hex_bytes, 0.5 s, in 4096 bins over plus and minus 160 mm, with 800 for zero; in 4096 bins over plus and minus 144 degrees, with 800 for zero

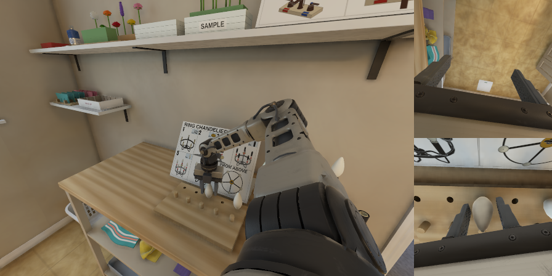R 9 493 550, 0 100 0, 97 0 -23, 46. L -347 58 17, 0 100 0, -47 0 -88, 110. Base. Head -62 24. Camera 1386, 0 41 91, 100 0 0

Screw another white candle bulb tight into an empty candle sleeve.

7FE803809800800800B90800800800800800800000800800800800800
